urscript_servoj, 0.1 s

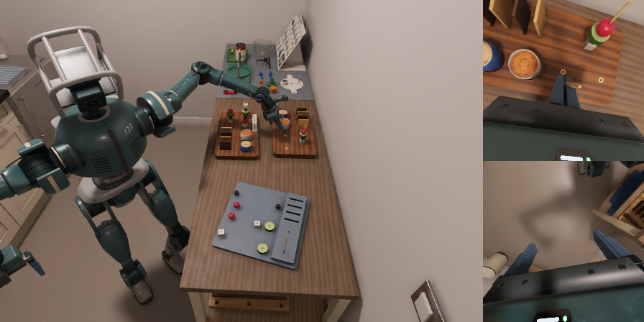R joints 145 87 -122 115 102 -109 29, 333 -417 233, 0 0 -100, 0 100 0, 110. L joints 79 115 -95 87 -94 46 19, 257 750 82, 36 34 -87, 69 -73 0, 3. Torso joints 393. Base. Camera 976 -233 1011, -51 50 -70, 70 72 0
servoj([2.5267, 1.5197, -2.1348, 2.0079, 1.7835, -1.9043, 0.5109]) # right
rq_move(0) # right
servoj([1.3737, 2.0071, -1.6615, 1.5114, -1.6387, 0.8082, 0.3321]) # left
rq_move(248) # left
set_torso([0.393])
set_base([0.000, 0.000, 0.0000])

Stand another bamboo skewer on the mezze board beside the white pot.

servoj([1.3705, 2.0034, -1.6716, 1.5096, -1.6412, 0.7968, 0.3377]) # left
rq_move(255) # left
set_base([0.000, 0.000, 0.0001])
